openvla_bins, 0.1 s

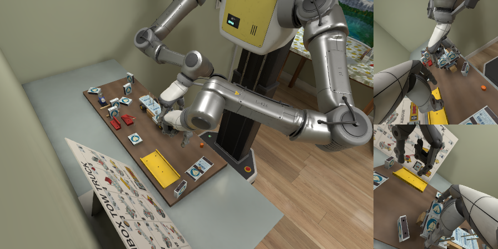R -63 -27 862, -9 71 70, -81 35 -46, 68, tips 9 -8 134, 17 105 136, 7 48 68, -11 46 60. L -31 46 732, -7 71 71, 69 55 -48, 27, tips 14 -20 134, 17 -80 135, 7 -47 80, -11 -43 71. Base. Camera 1535, 7 -71 -70

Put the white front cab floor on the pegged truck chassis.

128 128 128 128 128 128 131 128 128 128 128 128 128 128 128 128 128 128 128 128 128 128 128 128 128 66 128 128 128 128 128 128 128 128 128 128 128 128 128 128 128
